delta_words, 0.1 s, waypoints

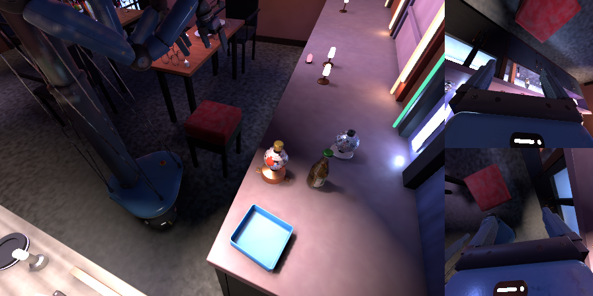R -50 417 992, 25 96 16, 79 -10 -61, 94. L -202 473 1111, 41 91 0, -1 0 100, 94. Base. Camera 659, -4 74 67, 100 5 0

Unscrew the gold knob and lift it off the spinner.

R down 1 near 1 tipaway 2 cw 8 tipleft 1 L right 0
